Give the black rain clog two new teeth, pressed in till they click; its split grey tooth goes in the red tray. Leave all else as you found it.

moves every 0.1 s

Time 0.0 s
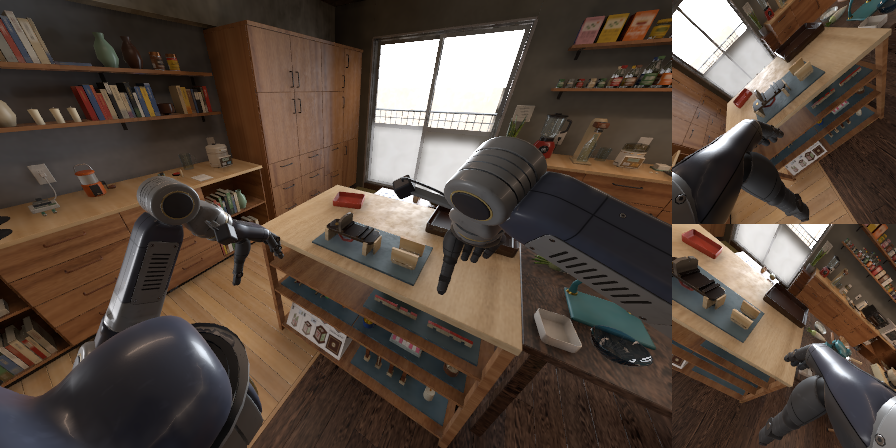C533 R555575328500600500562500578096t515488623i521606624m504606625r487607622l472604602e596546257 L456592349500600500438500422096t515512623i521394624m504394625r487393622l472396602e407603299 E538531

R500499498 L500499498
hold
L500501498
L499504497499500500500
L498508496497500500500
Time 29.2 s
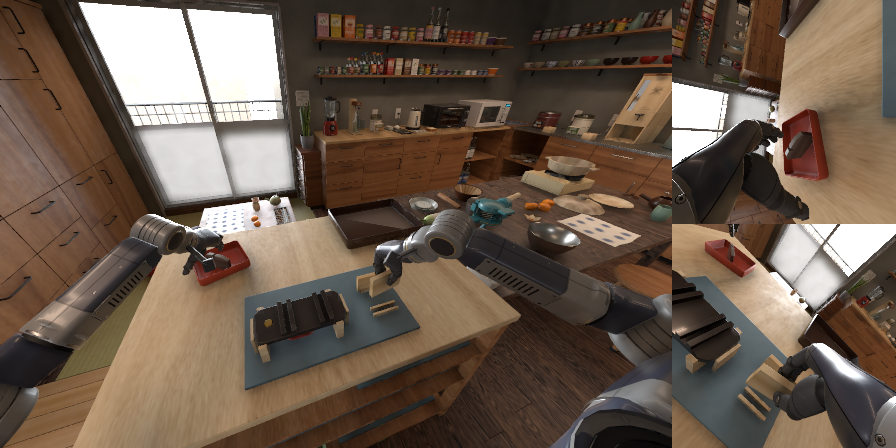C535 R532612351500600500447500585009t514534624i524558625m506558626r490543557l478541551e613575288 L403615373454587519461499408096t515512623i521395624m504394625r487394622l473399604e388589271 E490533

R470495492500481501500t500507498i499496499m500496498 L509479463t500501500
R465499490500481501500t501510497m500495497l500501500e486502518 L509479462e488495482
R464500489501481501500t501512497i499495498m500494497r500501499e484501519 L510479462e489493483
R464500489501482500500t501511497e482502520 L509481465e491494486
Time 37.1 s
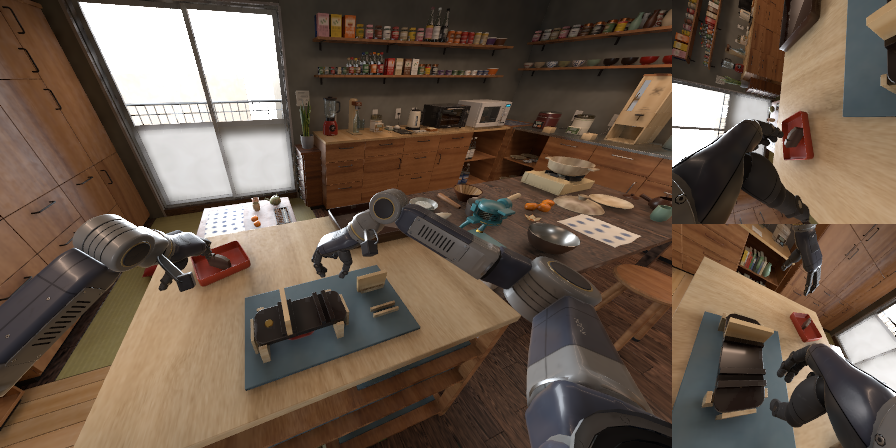C535 R500610354497600501403497525032t515523624i523570625m506570625r490541566l479539560e591578309 L409602350454587518461499408096t515512623i521395624m504394625r487393622l473399604e380587259 E490533

R530500519500518499500
R530500518500518499500
R530501518500519500500
R530501519500519500500e512495491
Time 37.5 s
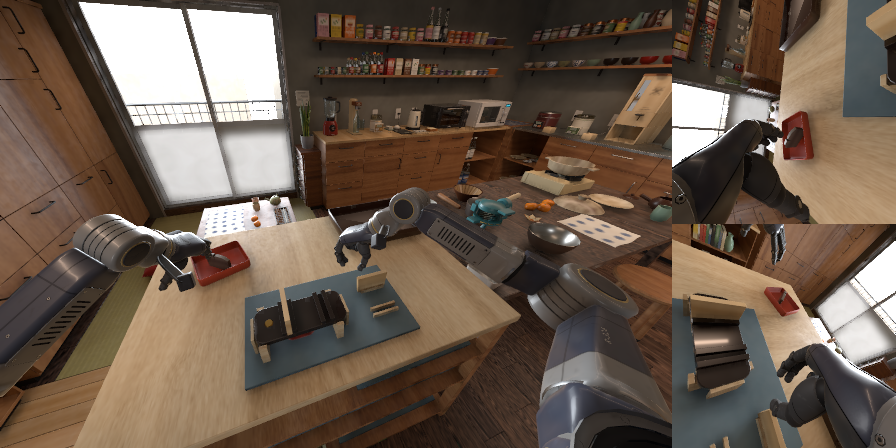C535 R514610363498600501414498552032t515523624i523570625m506570625r490541566l479539560e597578305 L409602350454587518461499408096t515512623i521395624m504394625r487393622l473399604e380587259 E490533

R530504519500518500500e510495492
R530508518500518499500e509499492
R526516515499519499500e507503493
R520523512500519500500e504507495
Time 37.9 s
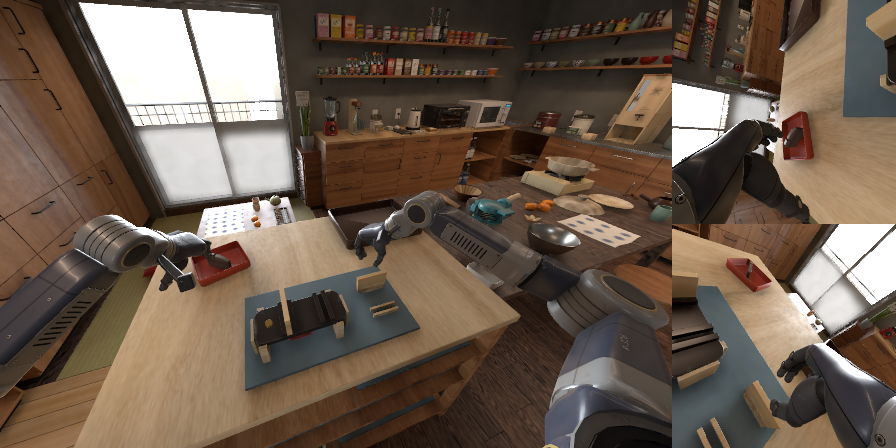C535 R526615371499600500432499574032t515523624i523570625m506570625r490541566l479539560e602577301 L409602350454587518461499408096t515512623i521395624m504394625r487393622l473399604e380587259 E490533

R512525508500519500500e502506497
R505523502500518499500
R501514499500518499500
R499505499500517500500
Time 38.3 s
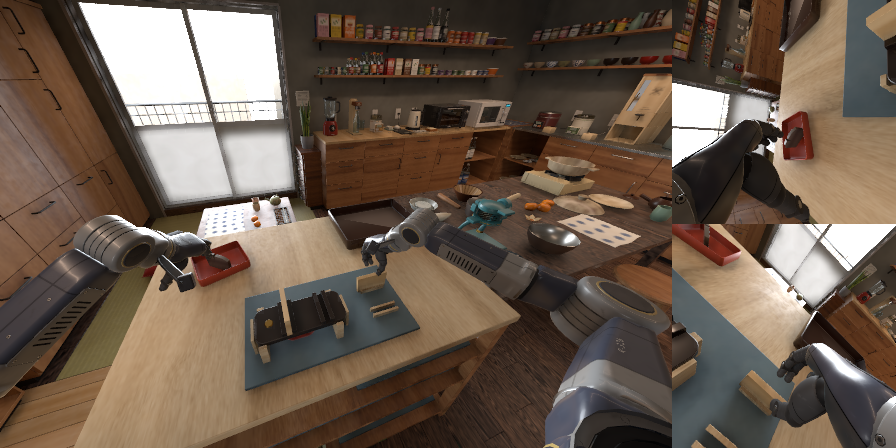C535 R530624373500600500456500590032t515523624i523570625m506570625r490541566l479539560e602579300 L409602350454587518461499408096t515512623i521395624m504394625r487393622l473399604e380587259 E490533

R499501499500513500500
R500500499500508499500
hold
hold
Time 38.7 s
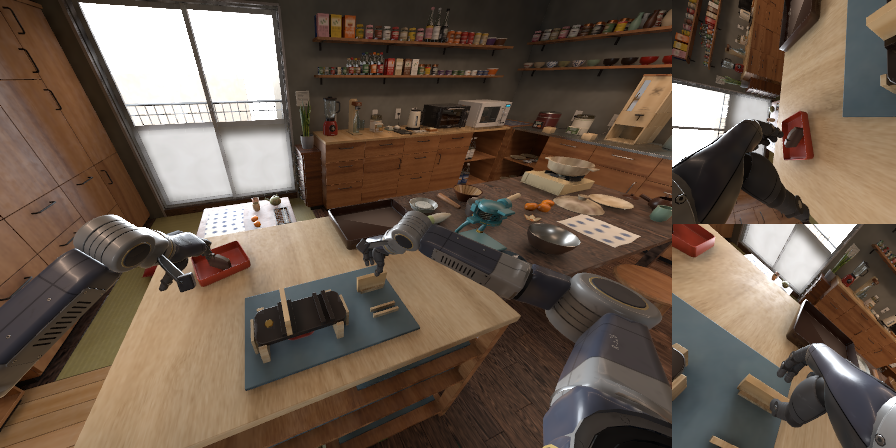C535 R529625374500600500468500595032t515523624i523570625m506570625r490541566l479539560e601579301 L409602350454587518461499408096t515512623i521395624m504394625r487393622l473399604e380587259 E490533

hold
hold
hold
R499499499
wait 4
R500503498
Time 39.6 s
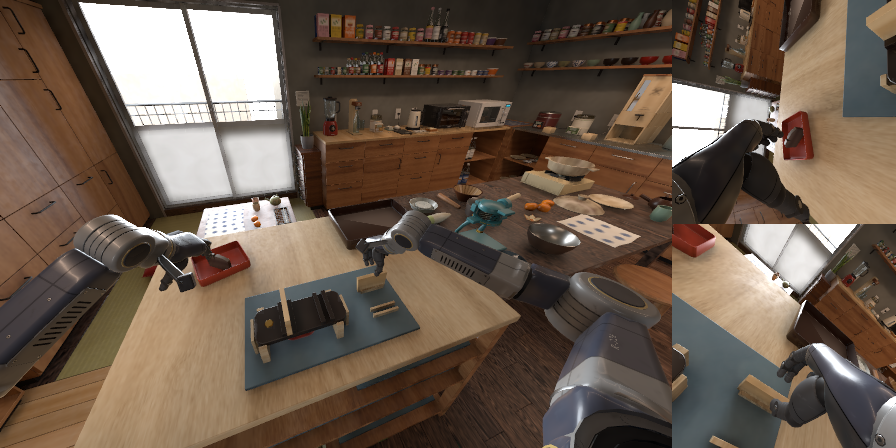C535 R529624374500600500468500595032t515523624i523570625m506570625r490541566l479539560e601579301 L409602350454587518461499408096t515512623i521395624m504394625r487393622l473399604e380587259 E490533

R500507498t500504500i500497500m500497500
R500515499t500512500i500489500m500489500e499506500
R500523500i500489500e499509499
R500524500t501502500i500499500m500499500
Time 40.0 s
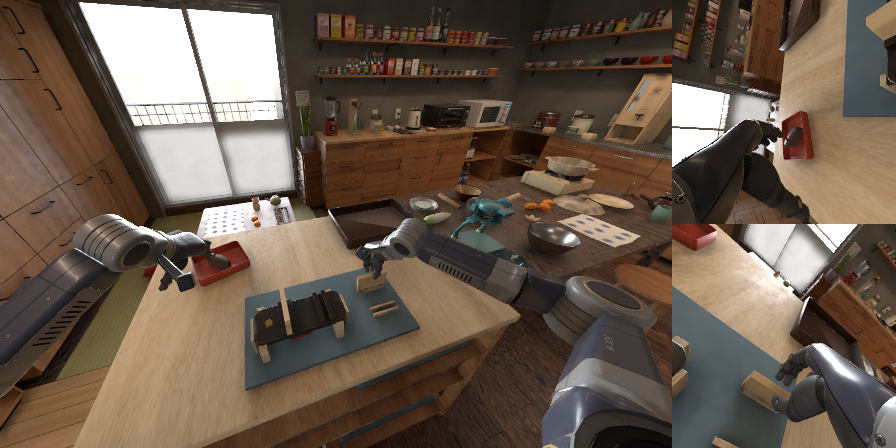C535 R529631374500600500468500595015t515532624i523562625m506562625r490541566l479539560e601581301 L409602350454587518461499408096t515512623i521395624m504394625r487393622l473399604e380587259 E490533

R500520499t501508498i500497499m500497499r500500499l500501498
R500512499t501500500i500499500m500500501r500500501l500501500
R500504499t500508498i500494499m500495499r500500499l500500499
Rt501512496i499493498m500493498r500500497l500500497
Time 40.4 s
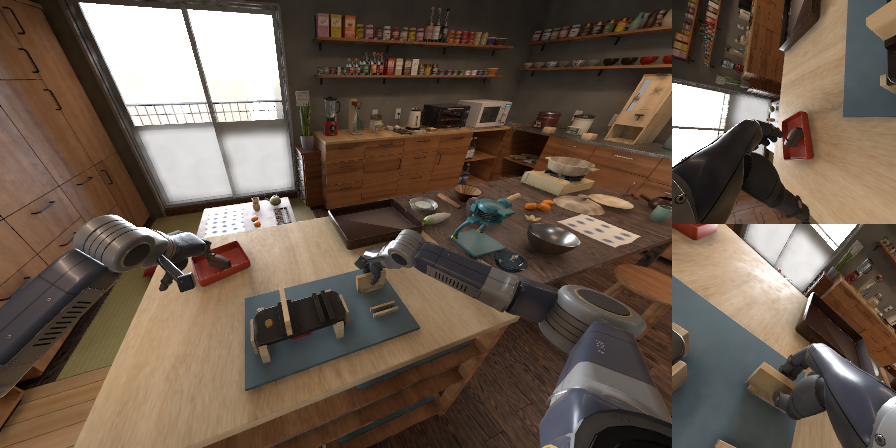C535 R529637374500600500468500595010t515535624i524560625m506560625r490541566l479539559e600585300 L409602350454587518461499408096t515512623i521395624m504394625r487393622l473399604e380587259 E490533

Rt502517494i499491497m500492496l501500497
Rr500500497
Rt502516494i498491497m499492496r500500497l501501498
Rm499492497l500500498
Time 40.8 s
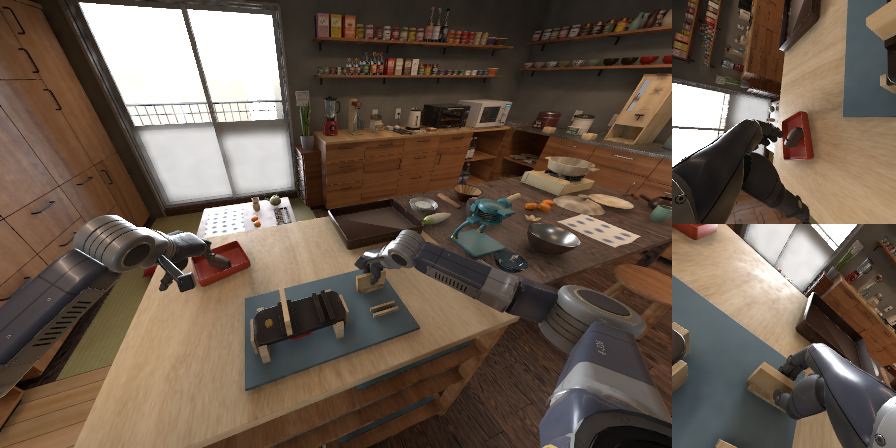C535 R529637374500600500468500595007t516537623i523559625m506559624r490541561l479540555e600585300 L409602350454587518461499408096t515512623i521395624m504394625r487393622l473399604e380587259 E490533

Rr500500497l500500498
Rr500500497l500500498
hold
Rr499501498l500501498
hold
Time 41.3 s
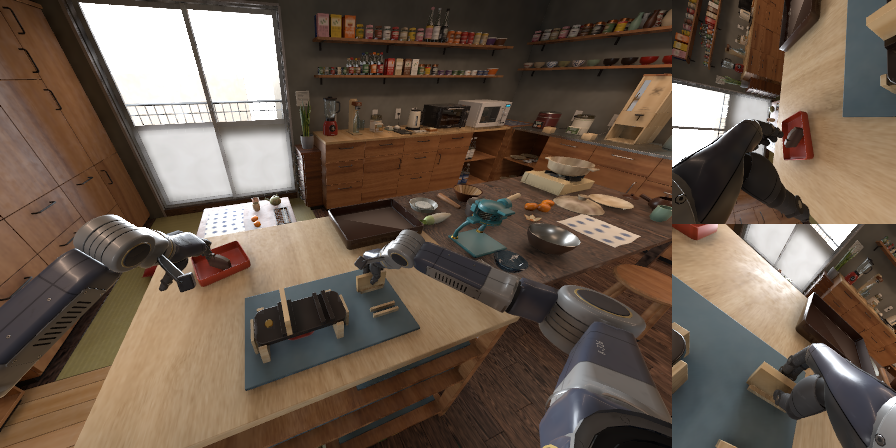C535 R529637374500600500468500595007t515537623i523559625m506559625r490541557l479541552e600585300 L409602350454587518461499408096t515512623i521395624m504394625r487393622l473399604e380587259 E490533

hold
R501497499r500501499l500501499
R501492499
R500480499
R500469499r500501499e501482504
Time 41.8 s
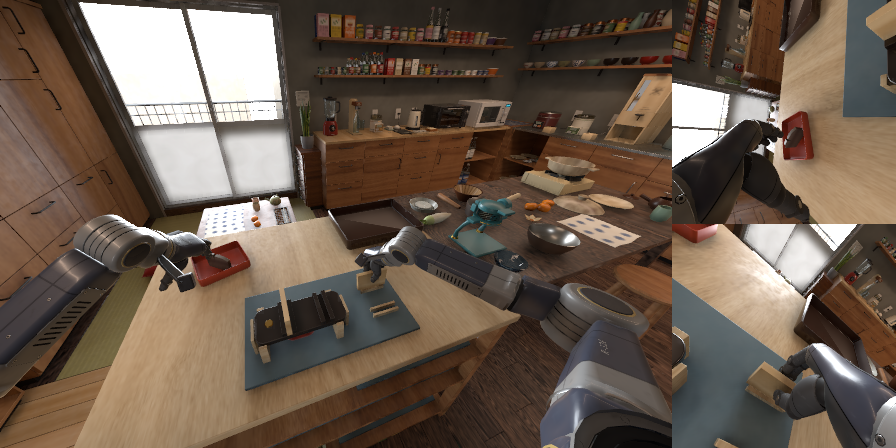C535 R529633374500600500468500595007t515537623i523559625m506559625r490542556l478542551e601583300 L409602350454587518461499408096t515512623i521395624m504394625r487393622l473399604e380587259 E490533

R500462499500497500500e502479503
R500459499500494501500e501482502
R499463497500489501500e502487500
R497472495501484501500e501491500
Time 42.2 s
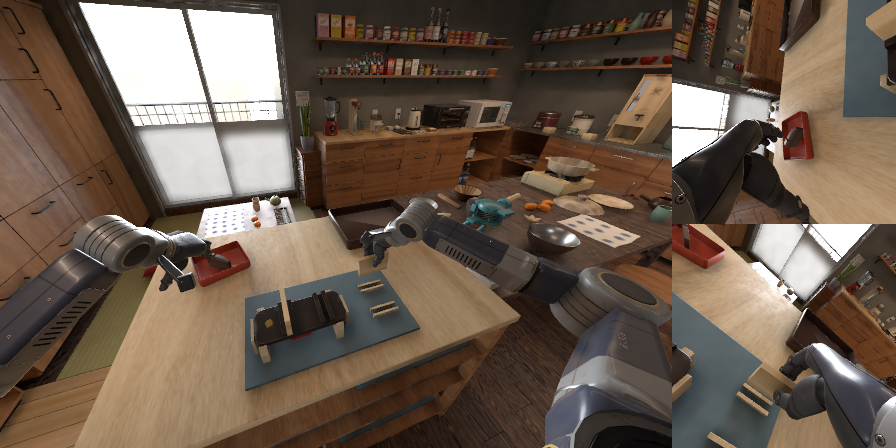C535 R529617373499600500459500591007t515537623i523559625m506558625r490543556l478542551e602575301 L409603350454587518461499408096t515512623i521395624m504394625r487393622l473399604e380587259 E490533

R491483492501483501500
R487493488500483501500
R483498485500482501500
R482499484500482501500
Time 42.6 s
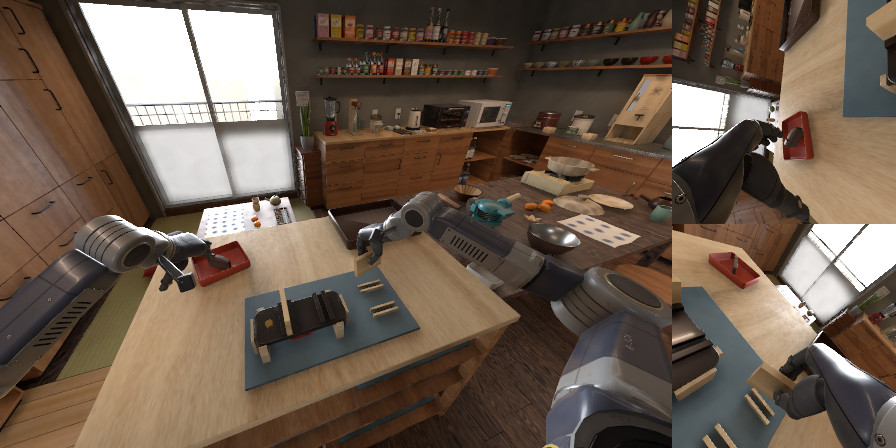C535 R523612369498600501436498577007t515537623i523559625m506558625r490543556l478542551e602576301 L409603350454587518461499408096t515512623i521395624m504394625r487393622l473399604e380587259 E490533

R482499483501482501500
R483500483501482501500e496506503
R483500483500482501500e495505504
R482499484500483501500e492506506
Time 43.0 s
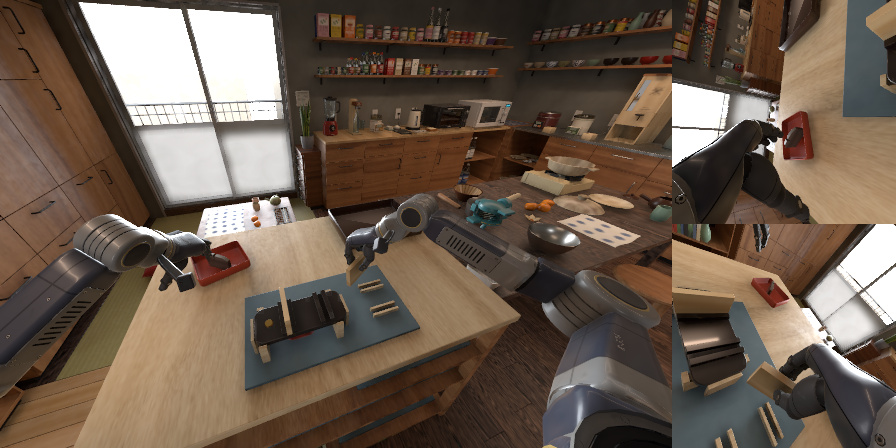C535 R515612362497600501418497557007t515537623i523559625m506558625r490543556l478542551e600578302 L409602350454587518461499408096t515512623i521395624m504394625r487393622l473399604e380587259 E490533

R482499484500483502500e490507507
R482499484500482502500e490506507
R482499483500482501500
R483500483500483501500
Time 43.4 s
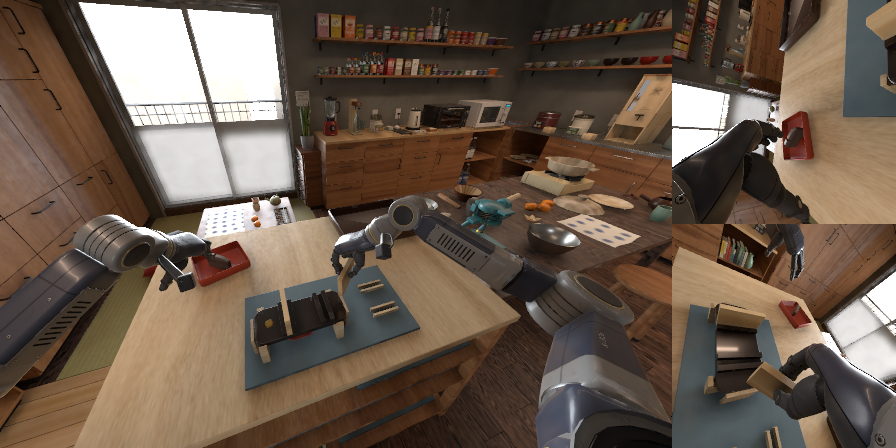C535 R507612355495600500405495532007t515537623i523559625m506558625r490543556l478542551e596581305 L409602350454587518461499408096t515512623i521395624m504394625r487393622l473399604e380587259 E490533

R482500484500483501500
R482499484501482501500
R483499483501482501500
R483501484500483501500
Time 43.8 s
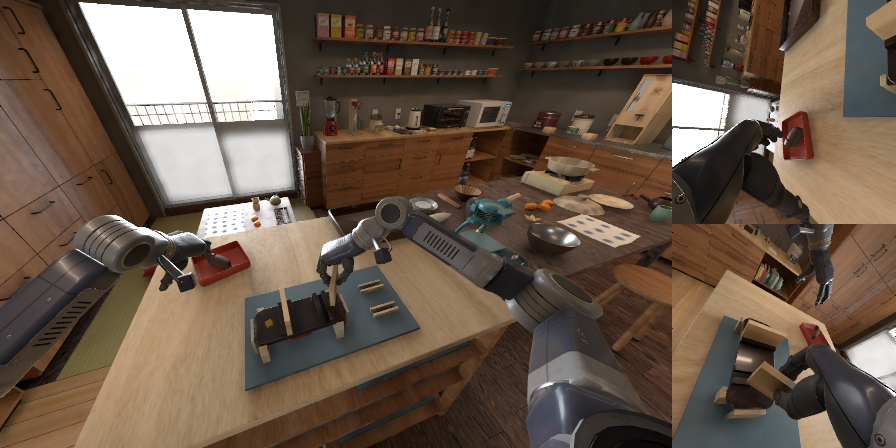C535 R499612348493600499400493505007t515537623i523559625m506558625r490543556l478542551e590584308 L409603350454587518461499408096t515512623i521395624m504394625r487393622l473399604e380587259 E490533

R484504485500483501500e485501509
R487506487500483501500
R492506492501483501500 L501499499
R496505496501484501500
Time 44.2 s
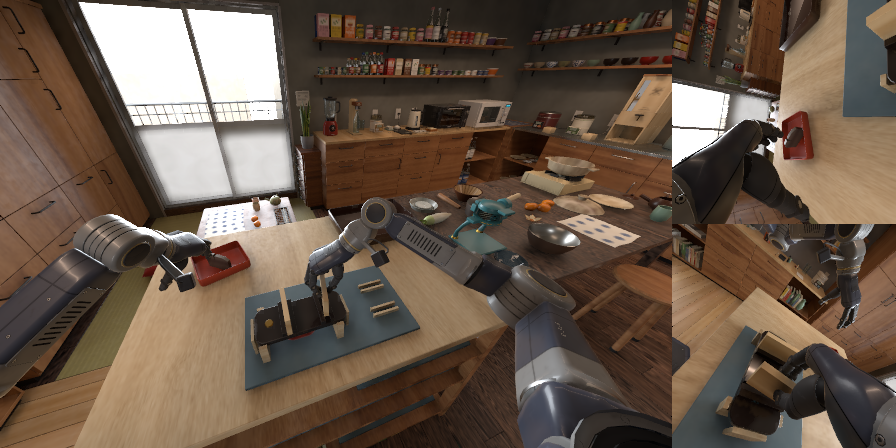C535 R493615343492600498403492479007t515537623i523559625m506558625r490543556l478542551e584585312 L409602350454587518461499408096t515512623i521395624m504394625r488393622l473399604e380587259 E490533

R499503498500488501500
R500501499500493501500
hold
hold
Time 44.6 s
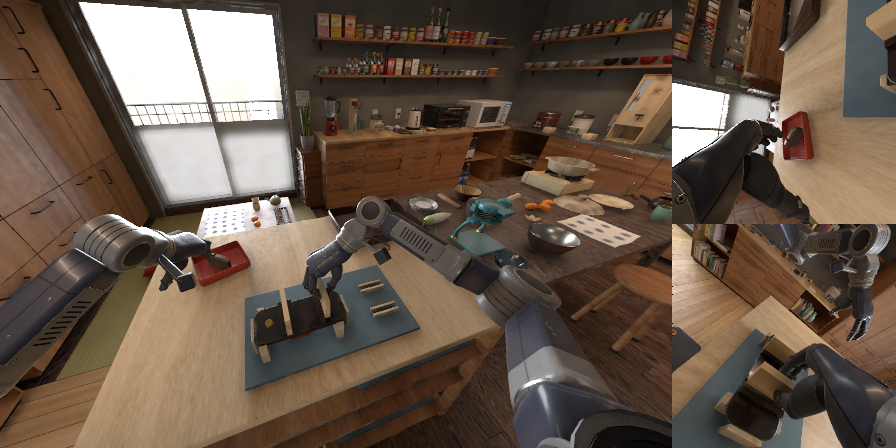C535 R493616343491600497406491467007t515537623i523559625m506558625r490543556l478542551e581586313 L409602350454587518461499408096t515512623i521395624m504394625r487393622l473399604e380587259 E490533

hold
R501501499500499499500t501517494
R501502499
R501503499500499500500t501518493i499490497m499492496
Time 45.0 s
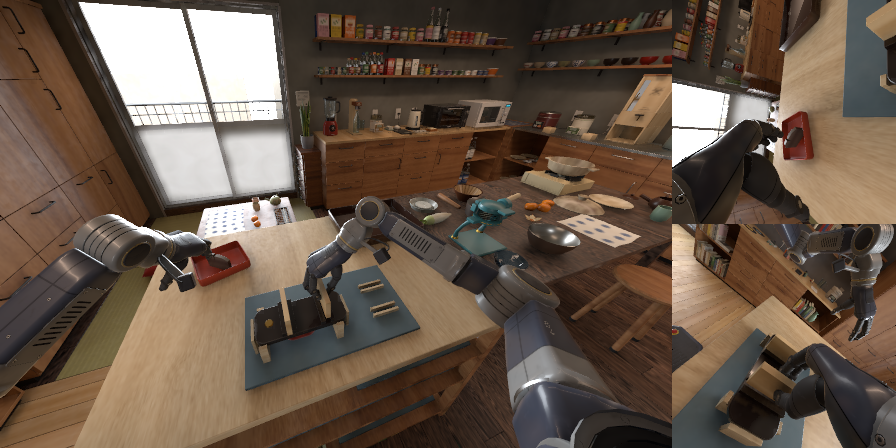C535 R493616343492600497406492466007t515537623i523559625m506559625r490543556l478542551e581586313 L409602350454587518461499408096t515512623i521395624m504394625r487393622l473399604e380587259 E490533

R501504498500498501500
R501505498t501517494i499491497
R500506499t502520492i498490496m500491496
R500507499t503525489i498487495m500488494
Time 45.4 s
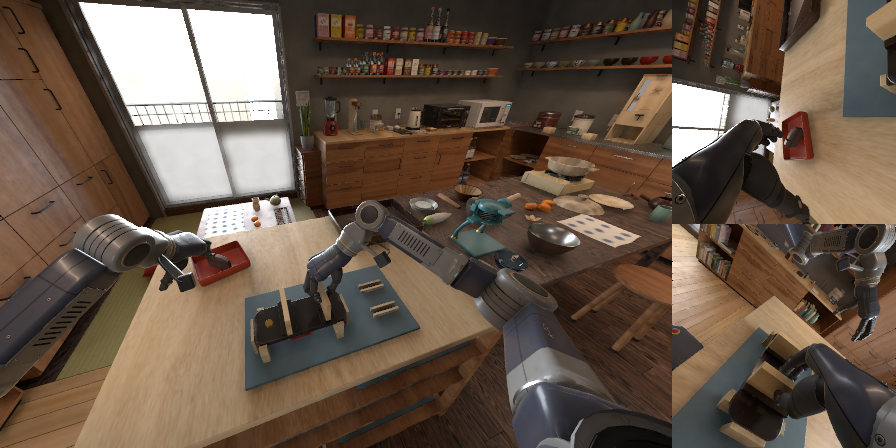C535 R493619343491600497407491465007t515537623i523559625m506558625r490543556l478542551e581588313 L409602350454587518461499408096t515512623i521395624m504394625r487393622l473399604e380587259 E490533

R501509499t503526488i498486494
R501510499t503527488i498485494m499487494
R501510499e499502500
R501511499
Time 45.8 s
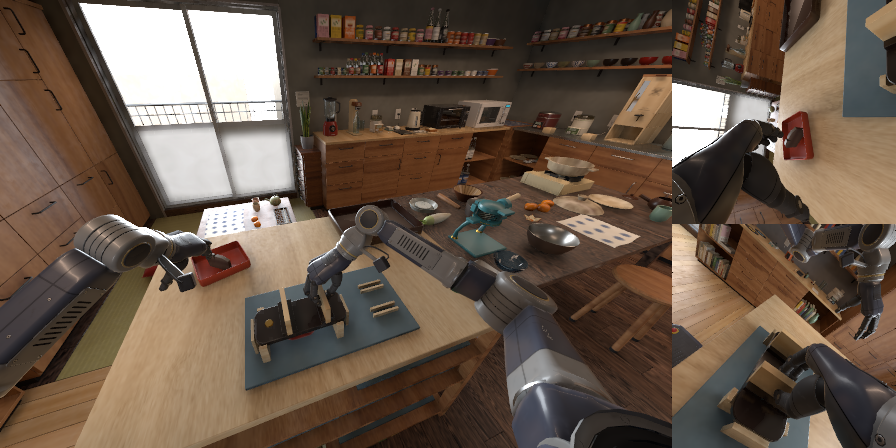C535 R492622343491600497407490465006t515537623i524558625m505558624r490543556l478542551e581589313 L409602350454587518461499408096t515512623i521395624m504394625r487393622l473399604e380587259 E490533

R501512500
hold
hold
R501506499
R501503499
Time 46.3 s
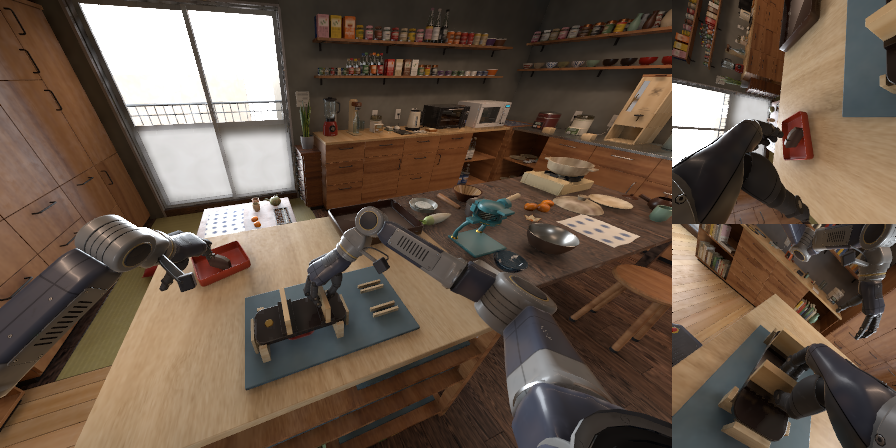C535 R492622343491600497407490465006t515537623i524558625m505558624r490543556l478542551e581589313 L409602350454587518461499408096t515512623i521395624m504394625r487393622l473399604e380587260 E490533

R501499499
R501495499
R501494499
R501493499
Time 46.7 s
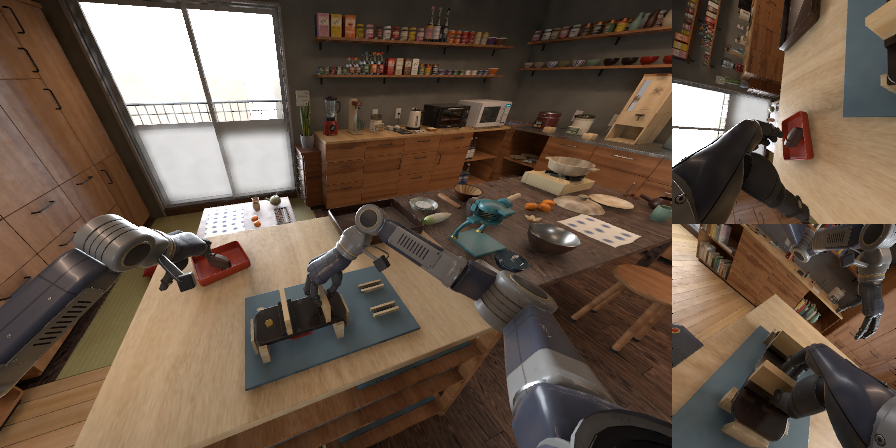C535 R493621343492600497407491465006t515537623i525559625m505558625r490543556l478542551e581589312 L409602350454587518461499408096t515512623i521395624m504394625r488393622l473399604e380587259 E490533

hold
Rm501486493
hold
hold
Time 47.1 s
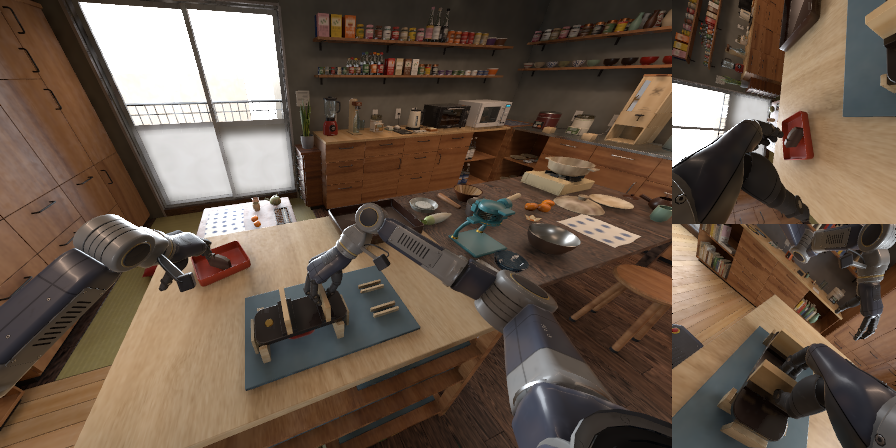C535 R493620343491600497407491465006t516537623i525559625m507558625r490543556l478542551e581588313 L409602350454587518461499408096t515512623i521395624m504394625r487393622l473399604e381587259 E490533

hold
R501500499t501517494i498491497m498491496
R501502499t500503499i500498499m499498499
R501503499t500499500i500501500m500501500
R501503499t500498500i500502500m501503500
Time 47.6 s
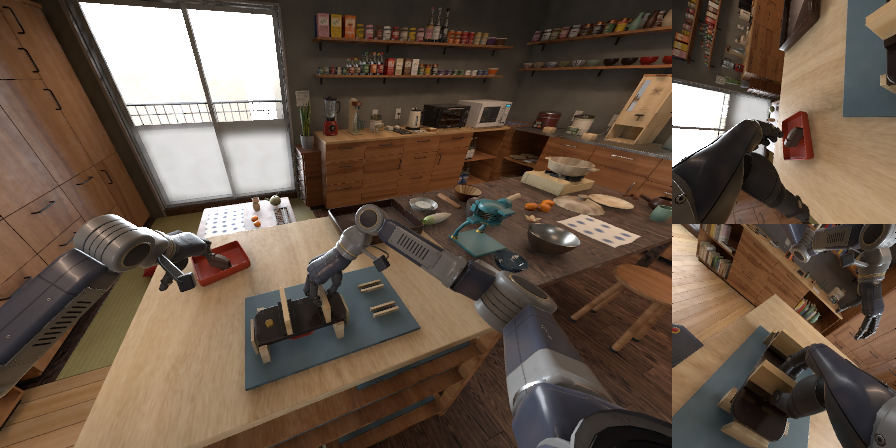C535 R493621343491600497407491465009t516536624i525560625m507559625r490543556l478542551e581589312 L409602350454587518461499408096t515512623i521395624m504394625r487393622l473399604e380587259 E490533

Rt500497500i500503500m501504500
Rt500494500i500506500m500506500r500499501l500499501
Rt500489500i499509500m500509500r500497503l500500503
R501499499m499507500r500498506l500499503
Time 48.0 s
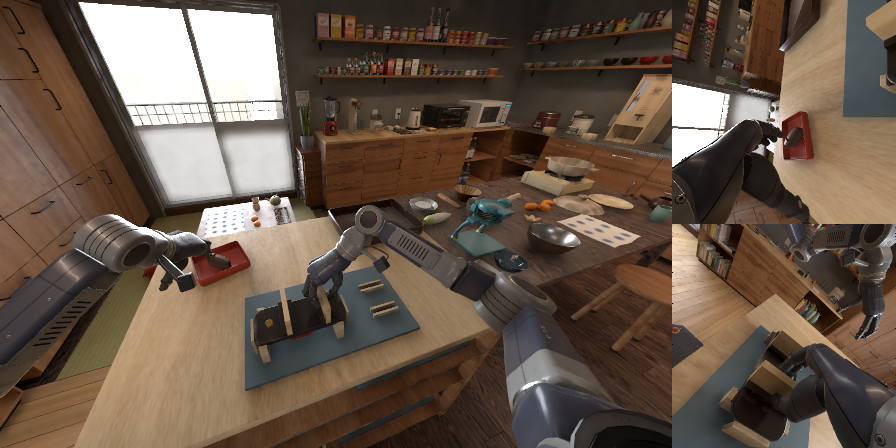C535 R493622343491600497407491465022t516529624i525566625m507566625r490541557l478541552e581589312 L409602350454587518461499408096t515512623i521395624m504394625r487393622l473399604e380587259 E490533

R501494499t499494500l501498506
R501487499t499497500i499503500m499503500r500500503
R500477499t500490501i500510500m500510500r500500502l500500503e498486505
R502470499t500482501i500518500m500518500r500500502l500500502e499480506
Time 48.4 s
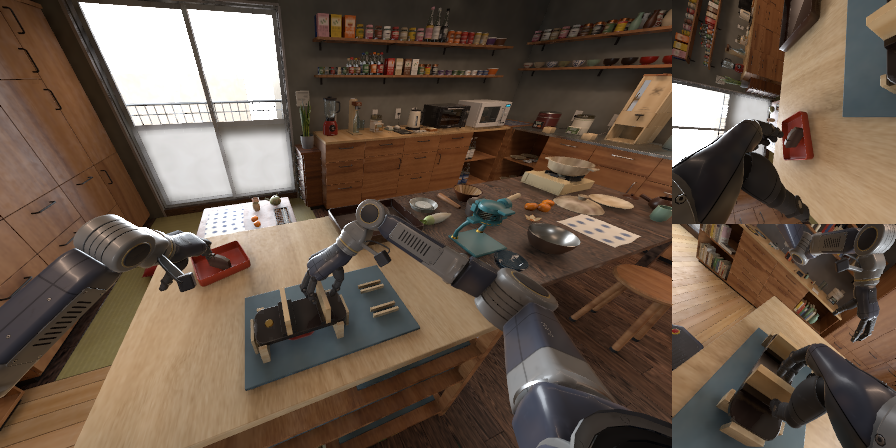C535 R493616343491600497407491465037t515521624i524573626m506573625r490540562l479539558e581586313 L409602350454587518461499408096t515512623i521395624m504394625r487393622l473399604e380587259 E490533

R511474500t500476500i500524500m500524500r500500502e503487502
R521484502t500474499i500522500m500526500r500500502e509494497
R535490505t500480498i500515499m500519500r500500502e516496493
R545491507t500489498i500508498e522496489
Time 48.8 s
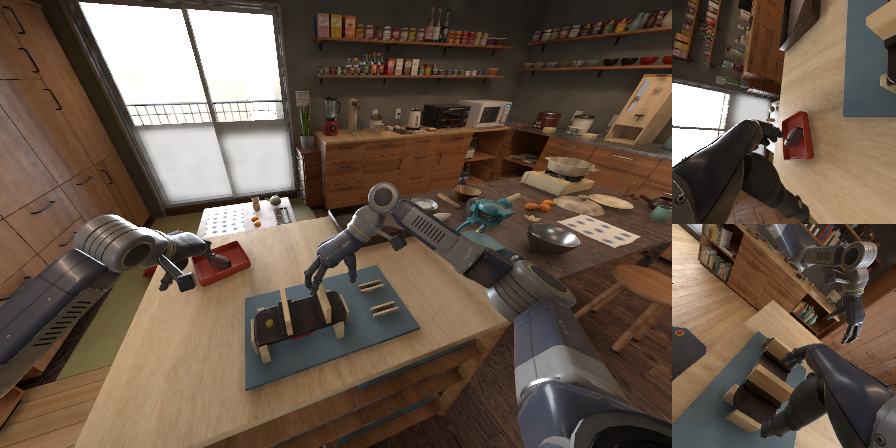C535 R502608344492600497407491465096t515491624i524601626m507603626r490540565l478539559e586582312 L409603350454587518461499408096t515512623i521395624m504394625r487393622l473399604e381587259 E490533

R550492508i500505499
R551492508
R550492508
R549493508e516494489
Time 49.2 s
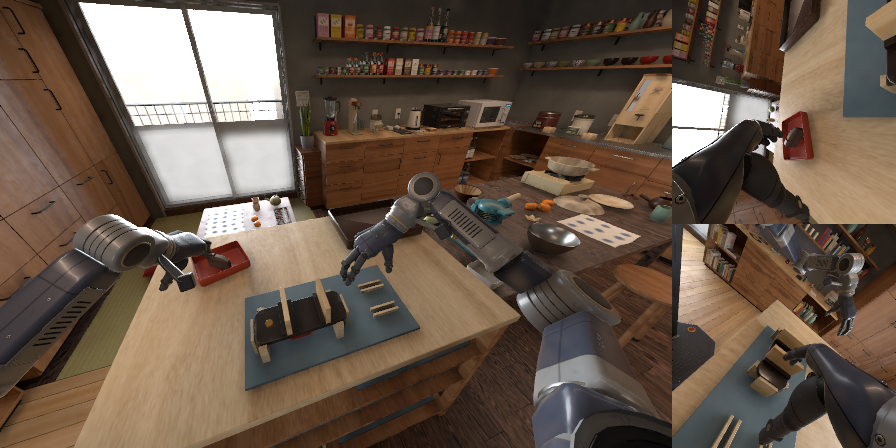C535 R524604348491600497407490465096t515488623i524606624m507606626r490540566l479539559e595582305 L409602350454587518461499408096t515512623i521395624m504394625r487393622l473399604e380587259 E490533

R546493507e515490490
R540493506
R526495504
R513498501
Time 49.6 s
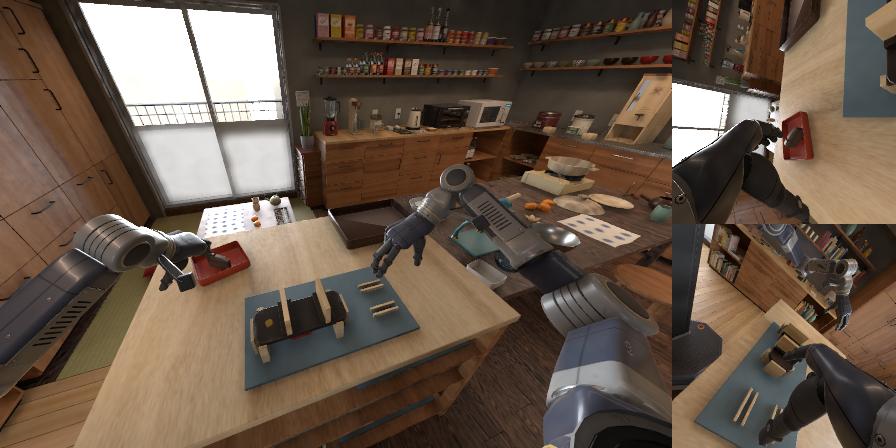C535 R540602351491600497407490465096t515488623i524606624m507606626r490540566l479539559e600579302 L409602350454587518461499408096t515512623i521395624m504394625r488393622l473399604e380587259 E490533

R505499500
hold
hold
hold
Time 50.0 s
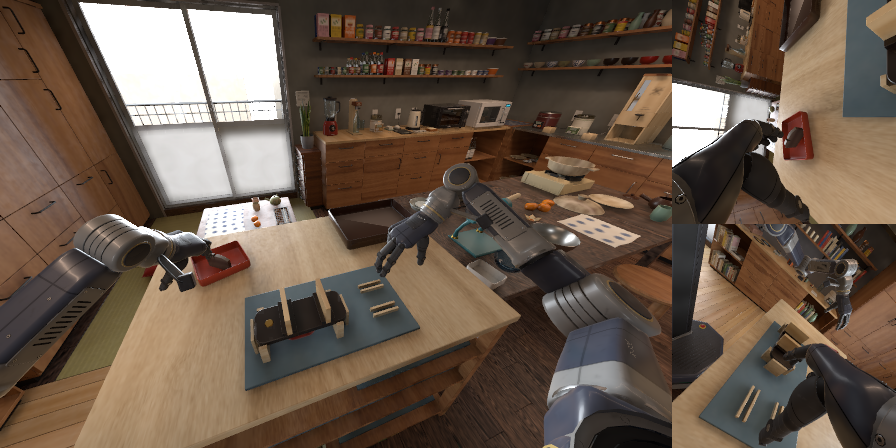C535 R542602351491600497407491465096t515488623i524606624m507606626r490540566l479539559e601579301 L409602350454587518461499408096t515512623i521395624m504394625r487393622l473399604e380587259 E490533

hold
hold
hold
hold
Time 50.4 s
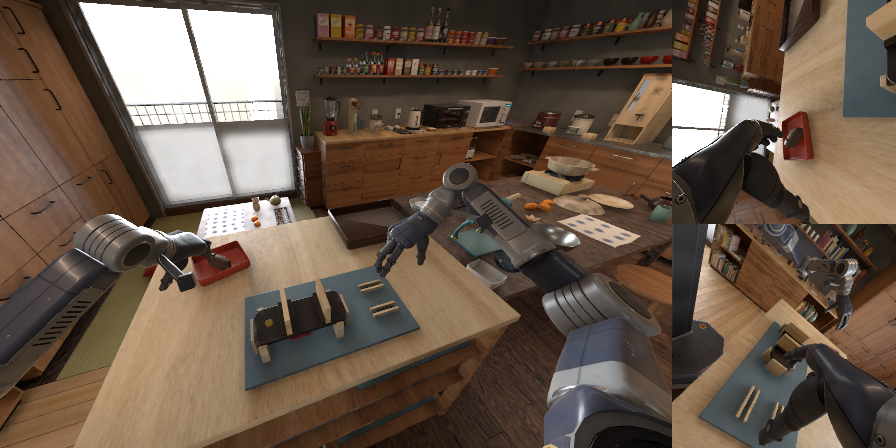C535 R542602351491600497407491465096t515488623i524606624m507606626r490540566l479539559e601579301 L409602350454587518461499408096t515512623i521395624m504394625r487393622l473399604e380587259 E490533

hold
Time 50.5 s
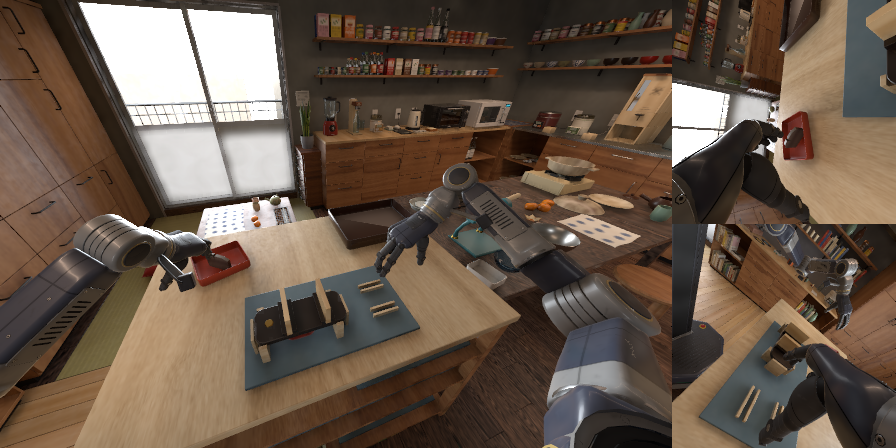C535 R542602351491600497407491465096t515488623i524606624m507606626r490540566l479539559e601579301 L409602350454587518461499408096t515512623i521395624m504394625r487393622l473399604e380587259 E490533

hold
hold
hold
hold
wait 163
done
